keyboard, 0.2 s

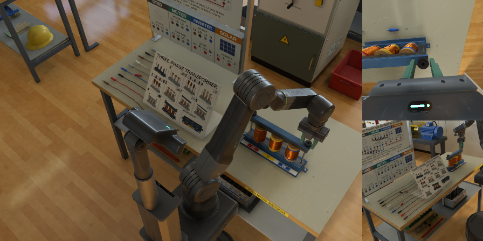R 472 1247 877, 0 100 0, 76 0 -65, 38. Base. Camera 1437, -4 77 63, 100 5 0

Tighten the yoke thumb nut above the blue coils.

> q1
